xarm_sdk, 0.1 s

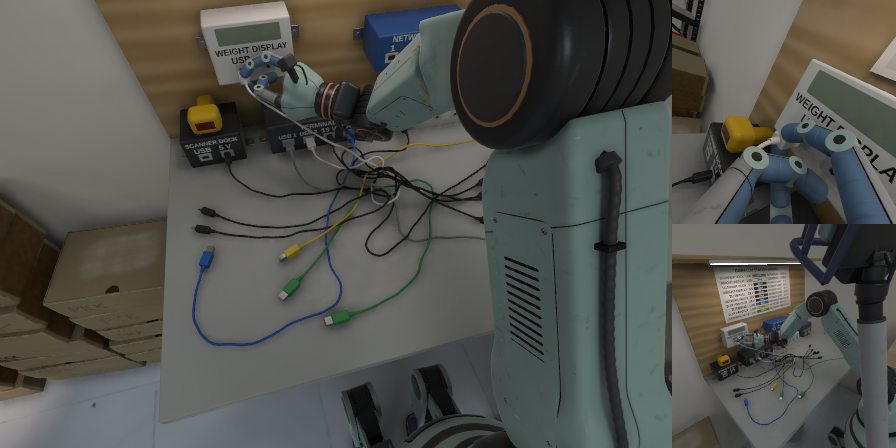R 630 207 1026, 61 79 0, 79 -61 -4, 17, tips 0 28 102, 10 0 142, -11 1 142. Base. Head -15 56. Camera 56 192 1371, 54 -14 -83, -26 -97 0
arm.set_servo_cartesian([630.4, 207.2, 1026.4, -90.3, -87.6, -37.4])
arm.set_gripper_position(100)
arm.move_thumb(0.0, 28.0, 101.6)
arm.move_index(10.4, -0.2, 142.3)
arm.move_middle(-10.6, 0.7, 142.4)
base.move(0.0, 0.0, 0.0)
head.move(-14.9, 55.9)

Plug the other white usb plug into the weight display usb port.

arm.set_servo_cartesian([631.4, 207.2, 1025.6, -84.1, -86.6, -45.1])
arm.set_gripper_position(86)
arm.move_index(-9.1, -3.2, 130.4)
arm.move_middle(8.4, -1.3, 131.6)
base.move(0.2, -0.1, 0.0)
